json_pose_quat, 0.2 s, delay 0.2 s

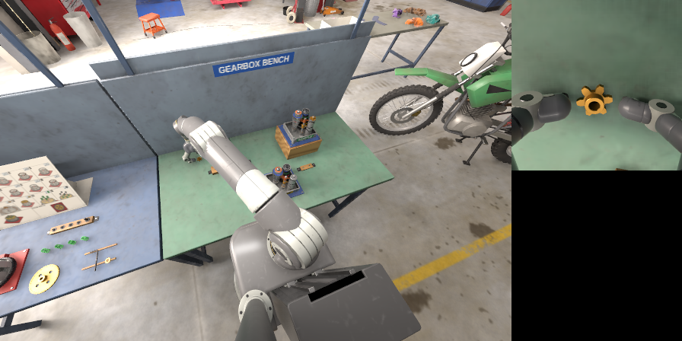R 742 263 7, 0 0 -100, 23 -97 0, 44, tips 0 -36 157, 30 122 160, 0 31 160, -30 122 160. Base. Head -19 58. Camera 6 134 892, 51 -17 -84, -33 -95 0
{"arm": {"position": [0.742, 0.263, 0.007], "rotation": [0.001, 0.994, 0.114, 0.000], "gripper": 0.044, "thumb": [0.000, -0.036, 0.157], "index": [0.030, 0.122, 0.160], "middle": [0.000, 0.031, 0.160], "ring": [-0.030, 0.122, 0.160]}, "base": [0.000, 0.000, 0.000], "head": [-0.332, 1.005]}

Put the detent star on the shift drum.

{"arm": {"position": [0.742, 0.263, 0.000], "rotation": [-0.002, 0.994, 0.113, 0.001], "gripper": 0.032, "thumb": [0.000, -0.030, 0.158], "index": [0.030, 0.125, 0.157], "middle": [0.000, 0.024, 0.159], "ring": [-0.030, 0.125, 0.157]}, "head": [-0.330, 1.005]}
